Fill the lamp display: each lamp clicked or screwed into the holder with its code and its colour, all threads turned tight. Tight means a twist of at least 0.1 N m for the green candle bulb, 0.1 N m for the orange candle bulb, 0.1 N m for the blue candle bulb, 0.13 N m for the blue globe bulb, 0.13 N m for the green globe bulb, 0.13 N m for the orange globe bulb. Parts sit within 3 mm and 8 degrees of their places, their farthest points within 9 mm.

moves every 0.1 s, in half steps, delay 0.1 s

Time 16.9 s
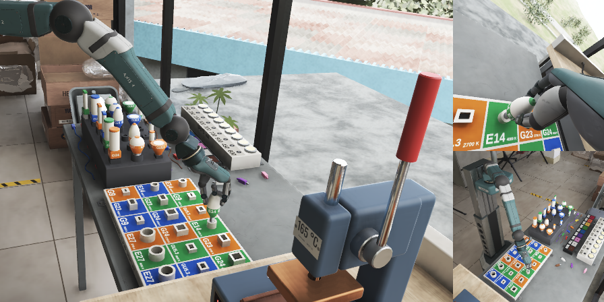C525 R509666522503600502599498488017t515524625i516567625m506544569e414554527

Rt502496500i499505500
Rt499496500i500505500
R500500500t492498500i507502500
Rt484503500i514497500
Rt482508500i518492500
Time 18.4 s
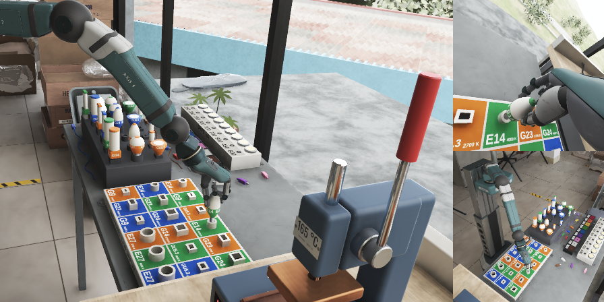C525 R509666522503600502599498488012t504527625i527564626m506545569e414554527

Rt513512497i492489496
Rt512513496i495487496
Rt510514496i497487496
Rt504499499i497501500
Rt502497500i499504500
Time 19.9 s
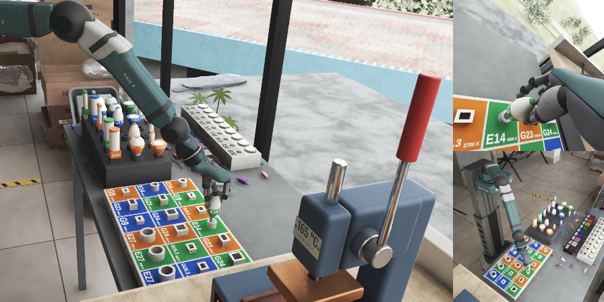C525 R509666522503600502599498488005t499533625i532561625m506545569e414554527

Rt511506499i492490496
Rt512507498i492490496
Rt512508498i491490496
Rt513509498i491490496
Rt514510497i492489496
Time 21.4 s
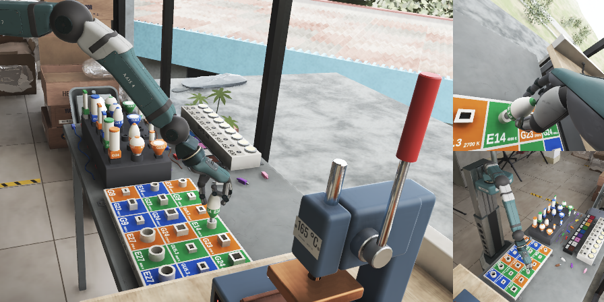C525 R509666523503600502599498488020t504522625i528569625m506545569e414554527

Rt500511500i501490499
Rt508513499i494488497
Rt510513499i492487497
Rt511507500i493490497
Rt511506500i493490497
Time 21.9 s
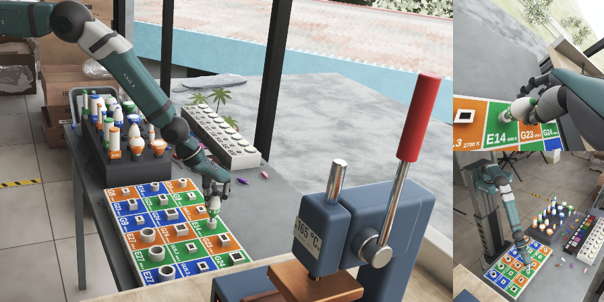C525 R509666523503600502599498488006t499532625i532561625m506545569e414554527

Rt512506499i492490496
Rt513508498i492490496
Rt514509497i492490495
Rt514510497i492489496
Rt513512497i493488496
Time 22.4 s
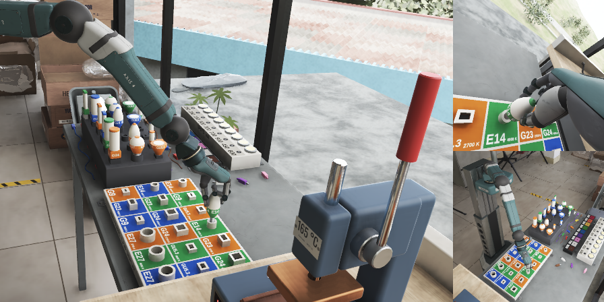C525 R509667522503600502599498488014t507526625i524566625m506545569e414555527

Rt512513496i495487496
hold
Rt504499500i497502500
Rt502496500i498505500
Rt500496500i499505500
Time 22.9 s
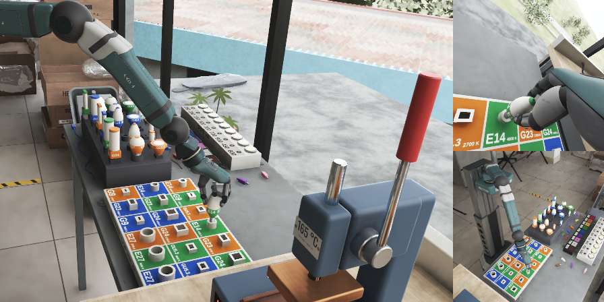C525 R509667522503600502599498488019t516523625i515568625m506545569e414554527

R500500500t494498500i506502500
Rt486502500i514498500
Rt482507500i518493500
Rt486509500i513491500
Rt495510499i504491499
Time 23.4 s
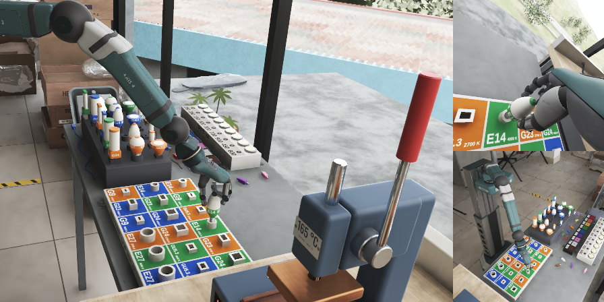C525 R509667523502600502599498488018t500523625i531567626m506545569e414555527

Rt505513499i496488498
Rt510514499i492487497
Rt511507500i493489497
hold
Rt511505499i492490496
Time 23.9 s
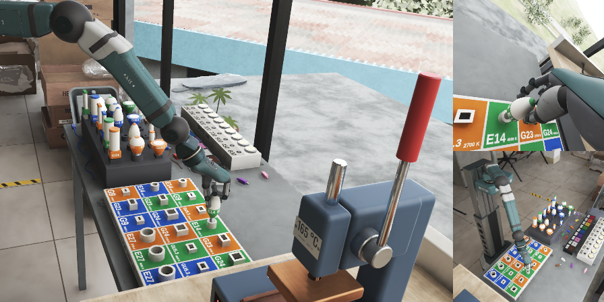C525 R509666522503600502599498488006t500532625i532561626m506545569e414555527

Rt512506499i491491496
Rt513507498i491490496
Rt514509497i492490495
Rt514511497i493489496
Rt513512497i494488496
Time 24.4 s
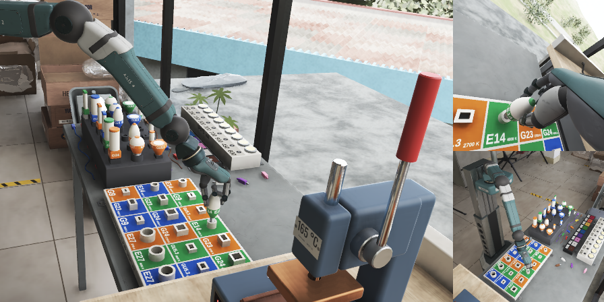C525 R509667522503600502599498488015t508526625i522566626m506545569e414555527

hold
Rt505499500i497500500
Rt503496500i498503500
Rt502495500i498504500
R501500502t498497499i503503499
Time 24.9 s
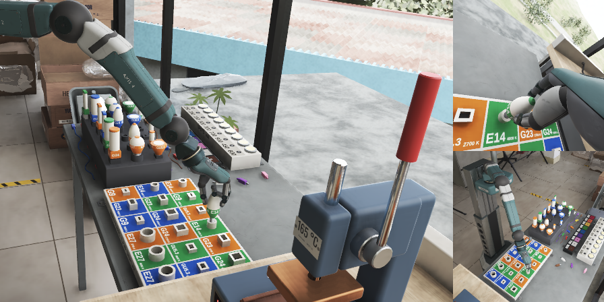C525 R509667522502600502599498488020t516522625i515569626m506545569e414554527

Rt489500499i511500499
Rt482505500i517495500
Rt482509500i515492500
Rt491510500i508491500
Rt502512500i499490499
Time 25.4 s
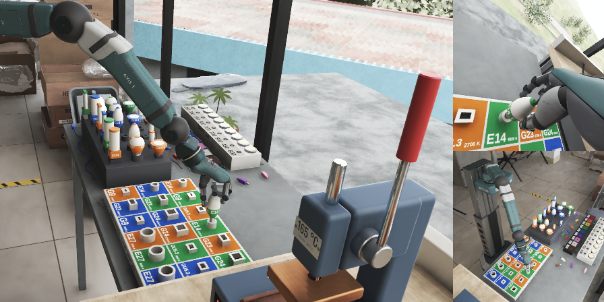C525 R509667523502600502599498488015t497525625i533565625m506545569e414555527

Rt509513499i493487497
Rt510512499i492487497
Rt511507500i493490497
Rt512507499
Rt513507499i492491496
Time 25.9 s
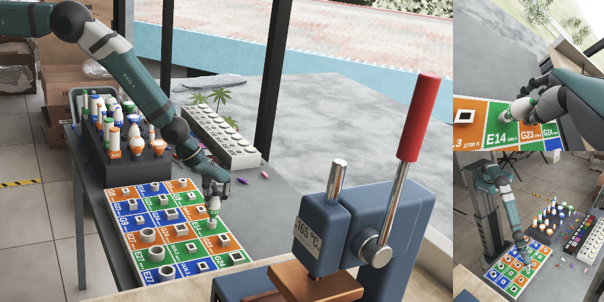C525 R509667523503600502599498488007t500531625i531561626m506545569e414555527

Rt513508498i491491496
Rt513508497i491491495
Rt513510497i492490496
Rt512511497i493488496
Rt510513496
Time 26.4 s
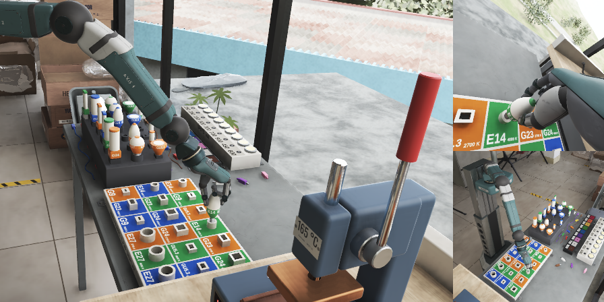C525 R509667522503600502599498488015t511525625i520566625m506545569e414555527

Rt508514496
Rt503498500i498502500
Rt502496500i499505500
Rt499496500i500505500
R500500500t492498500i507502500
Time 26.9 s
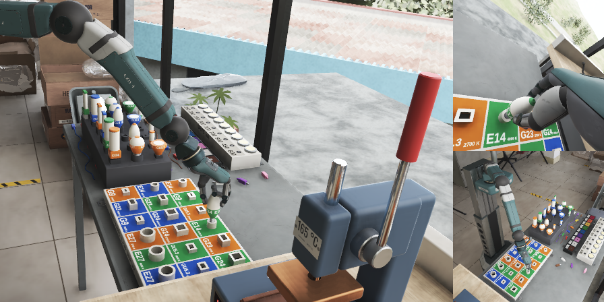C525 R509667523503600502599498488021t517521625i515570625m506545569e414555527

Rt485503500i515497500
Rt482508500i518492500
Rt487510500i511491500
Rt497511500i502490499
Rt507513499i495488497
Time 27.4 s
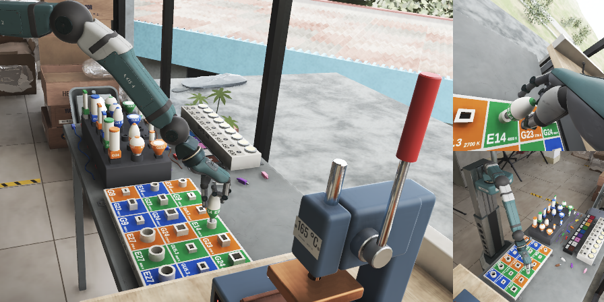C525 R509667523502600502599498488012t496527625i534563626m506545569e414555527

Rt510513499i492487496
Rt511507500i493490497
Rt511506500i493490497
Rt512507499i492491496
Rt513508498i492491496
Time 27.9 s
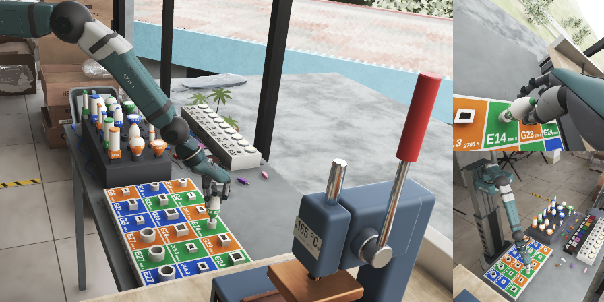C525 R509667522503600502599498488008t501530625i531562625m506545569e414555527

Rt513508497i492491496
Rt513508497i492490496
Rt512510497i492489496
Rt511512496i494488496
Rt509513496
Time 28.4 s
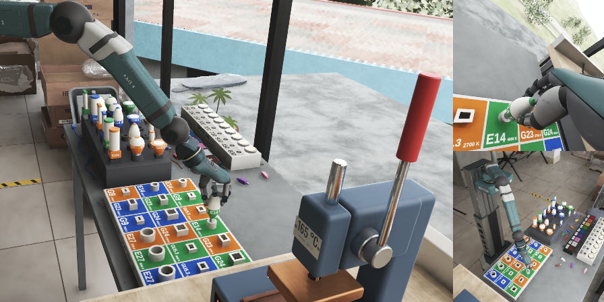C525 R509667522503600502599498488015t513525625i518566625m506545569e414555527

Rt504498500i498501500
Rt502496500i498504500
Rt501496500i499505500
R501500502t495498500i504503500
Rt487501500i512499500
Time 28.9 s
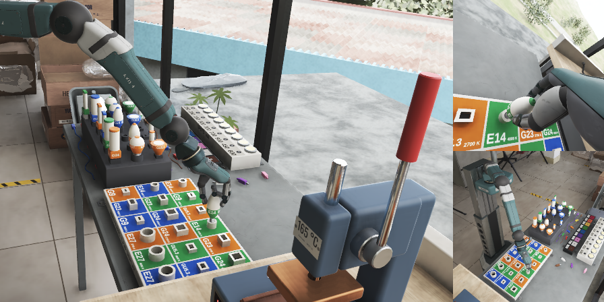C525 R509667523503600502599498488022t517521625i515571625m506545569e414555527

Rt482506500i517494500
R499500498t484509500i514492500
Rt493510500i506491500
R500500500t503512499i498489498
Rt510513499i493487497
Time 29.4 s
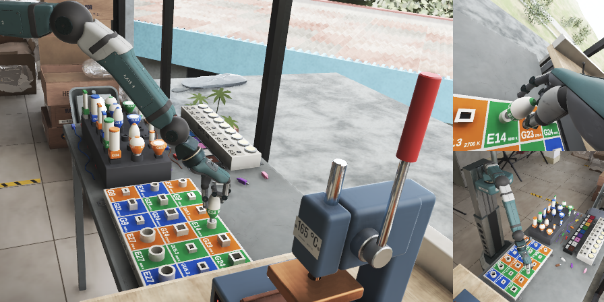C525 R509667523503600502599498488009t497529625i533562625m506545569e414555527

Rt512508500i493489497
Ri493490497
Rt512507499i493491496
Rt512507499i492491496
Rt513508498i491491496
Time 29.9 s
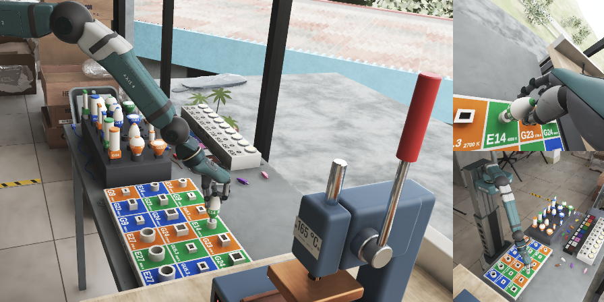C525 R509667522503600502599498488009t502530625i530562625m506545569e414555527

Rt514509497i492490496
Rt514511497i492489496
Rt513512496i494488496
Rt511514496i496487496
Rt505500500i497501500
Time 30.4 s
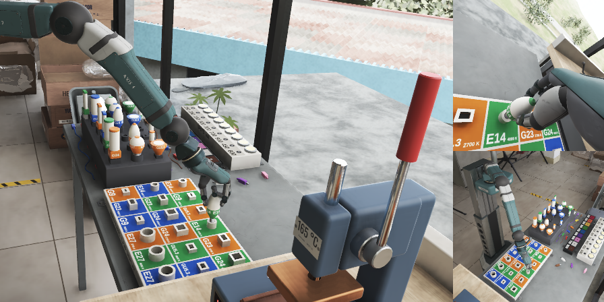C525 R509667522503600502599498488017t513524625i517566625m506545569e414555527

Rt503498500i498503500
Rt502496500i499505500
Rt499497500i502504500
Rt491499500i509501500
Rt483504500i515496500
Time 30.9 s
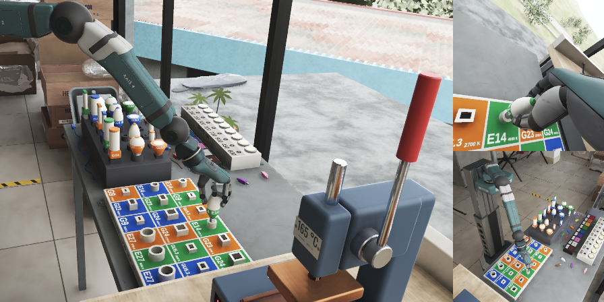C525 R509667523503600502599498488023t515520625i516572625m506545569e414555528

Rt482509500i516492500
Rt489510499i509491499
Rt500511500i501490499
Rt508513499i495488497
Rt510513499i493487497
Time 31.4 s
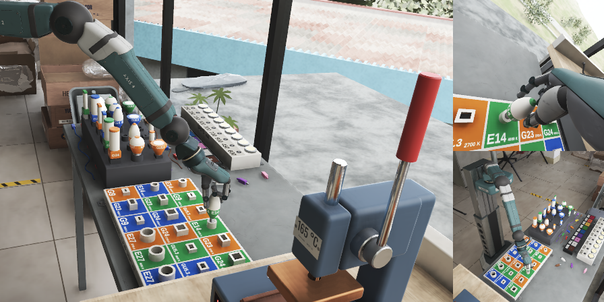C525 R509667523503600502599498488007t498531625i533561625m506545569e414555527

Rt511507500i493490497
Rt511506500
Rt512507499i492491496
Rt513508498i492491496
Rt514509497i491491496
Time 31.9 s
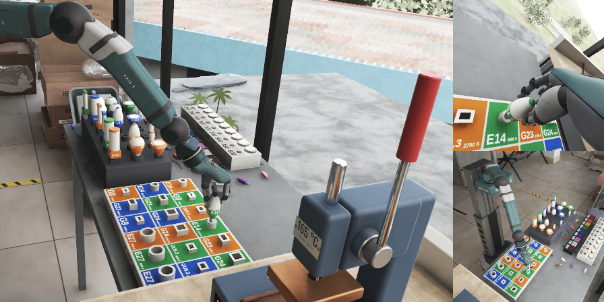C525 R509667523503600502599498488010t502529625i529563625m506545569e414555527

Rt514510497i491490496
Rt513512497i492489496
Rt512514496i495488496
hold
Rt503499499i498502500
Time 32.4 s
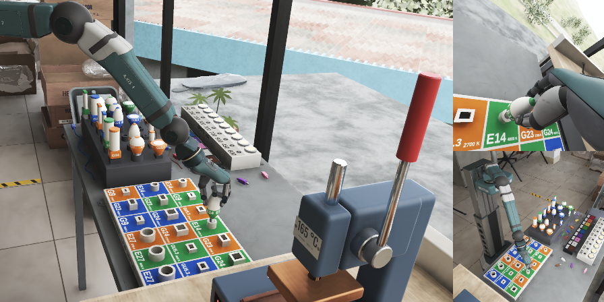C525 R509667522503600502599498488017t515524625i516566625m506545569e414555527

Rt502496499i499505500
R501500502t501496500
Rt494498500i506503500
Rt486502500i514498500
Rt481507500i517493500
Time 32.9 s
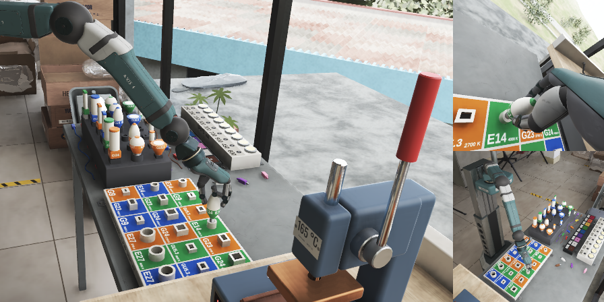C525 R509667523503600502599498488024t513520625i518571625m506545569e414555527

Rt486510500i513491500
Rt495510500i504491499
Rt505512500i496489498
Rt510513499i493487497
Rt511508500i493490497
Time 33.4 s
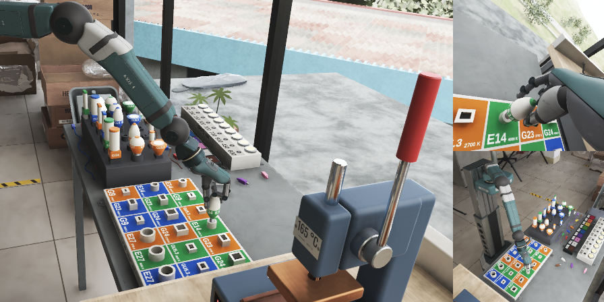C525 R509667523503600502599498488006t499531625i532560625m506545569e414555527

Rt511507500
Rt511507499i492491496
Rt512508498i492491496
Rt513509498i491491496
Rt514510497i492490496
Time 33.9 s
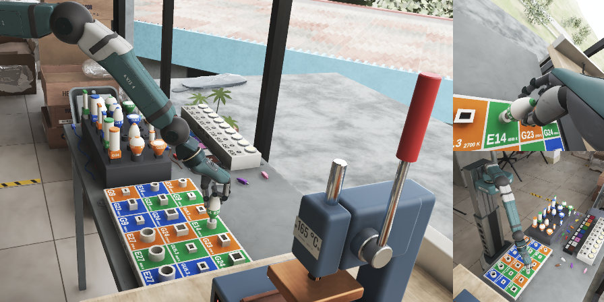C525 R509667523503600502599498488012t503527625i527564625m506545569e414555527

Rt514512497i493489496
Rt512513496i494488496
Rt510515496
Rt505500499i497501500
Rt503498499i499504500
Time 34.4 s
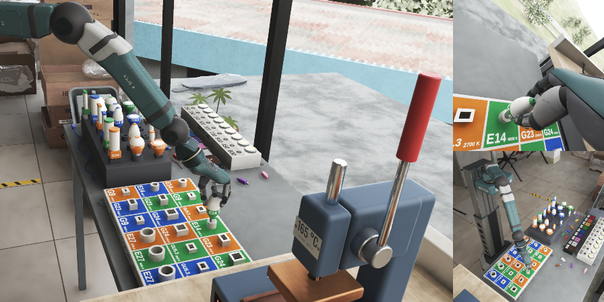C525 R509667522503600502599498488017t516523625i515566625m506545569e414555527

Rt502497500i499505500
Rt497498500i503504500
R500500500t488500500i510500500
Rt482505500i516495500
Rt483509500i516492500
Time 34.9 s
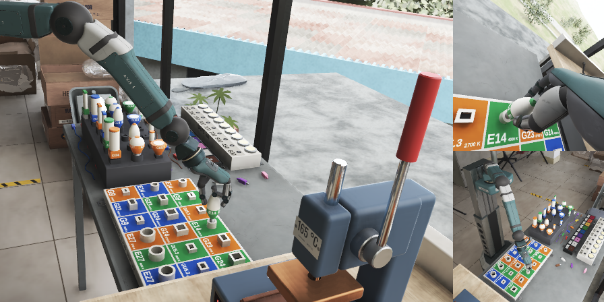C525 R509667523503600502599498488023t509520625i522571625m506545569e414555527

Rt491510500i508491500
Rt502512499i500489498
Rt509513499i493487497
Rt510512499i492487496
Rt511507500i493490497
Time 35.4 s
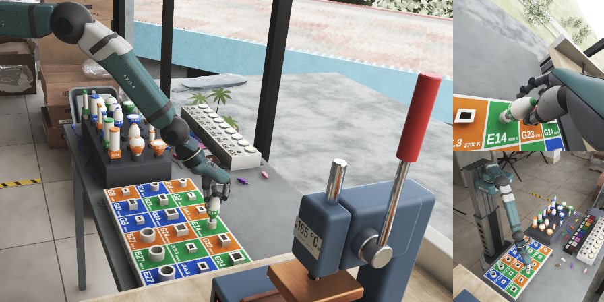C525 R509667523502600502599498488005t499532625i532560625m506545569e414555527

Rt512506500i493491497
Rt513506499i492491496
Rt513508498i491491496
Rt514509497i491491496
Rt514511497i492490496
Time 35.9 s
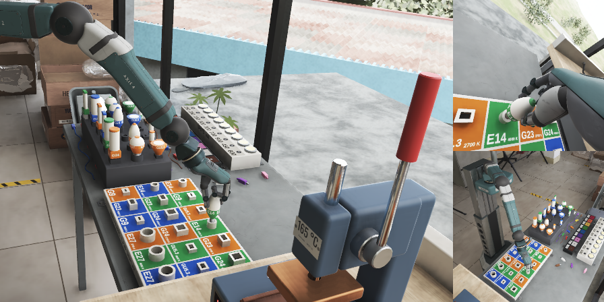C525 R509667523503600502599498488013t505527625i526564626m506545569e414555527

Rt513513497i493488496
Rt511514496i495487496
Rt509515496
Rt503498499i498503500
Rt502496500i499505500
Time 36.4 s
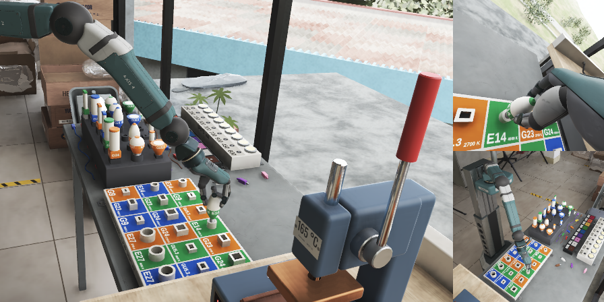C525 R509668522503600502599498488017t516523625i515567625m506545569e414555527

Rt499496500i501505500
Rt492499500i507502500
Rt484503500i514497500
Rt482508500i517492500
Rt487509500i511491500
